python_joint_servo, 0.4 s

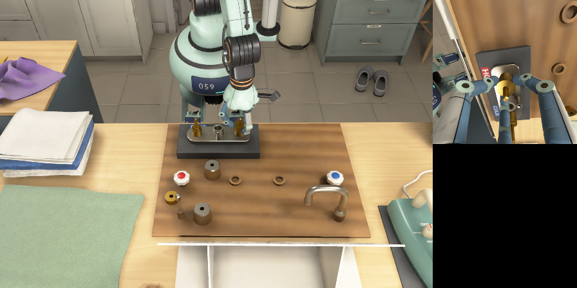R joints -13 18 115 -3 41 53, 406 97 950, -2 0 -100, 79 -61 -1, 29, tips 0 -21 146, 20 11 146, -20 11 146. Torso joints 276. Base. Camera 1221 68 1738, -68 -3 -73, -2 100 -3
arm.servo_j([-0.229, 0.315, 1.999, -0.046, 0.711, 0.919])
arm.gripper.move(0.029)
arm.move_thumb(0.000, -0.021, 0.146)
arm.move_index(0.020, 0.011, 0.146)
arm.move_middle(-0.020, 0.011, 0.146)
torso.move(0.276)
base.move(0.000, 0.000, 0.000)

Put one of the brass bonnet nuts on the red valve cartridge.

arm.servo_j([-0.229, 0.319, 1.996, -0.049, 0.702, 1.811])
arm.gripper.move(0.014)
arm.move_thumb(0.000, -0.004, 0.139)
arm.move_index(-0.001, 0.000, 0.134)
arm.move_middle(0.001, 0.000, 0.134)
